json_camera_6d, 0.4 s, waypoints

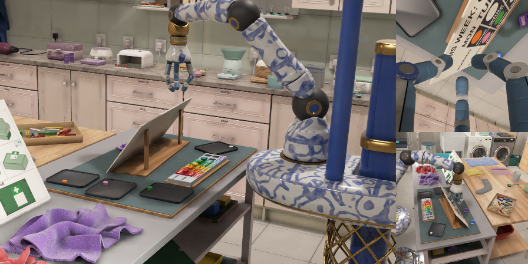R -71 -159 2015, -2 97 25, -94 -11 33, 27, tips 0 -22 147, 19 11 146, -18 11 146. Base. Camera 608, 4 -96 -26
{"arm": {"position": [-0.071, -0.159, 2.015], "rotation": [-0.347, 0.229, -0.910, -0.938, -0.107, 0.330], "gripper": 0.027, "thumb": [0.000, -0.022, 0.147], "index": [0.019, 0.011, 0.146], "middle": [-0.018, 0.011, 0.146]}, "base": [0.000, 0.000, 0.000]}

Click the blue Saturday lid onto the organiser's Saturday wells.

{"arm": {"position": [-0.169, -0.082, 2.099], "rotation": [0.015, 0.255, -0.967, -0.999, -0.027, -0.022], "gripper": 0.028, "thumb": [0.000, -0.022, 0.147], "index": [0.019, 0.011, 0.146], "middle": [-0.018, 0.011, 0.146]}, "base": [0.000, 0.000, 0.000]}
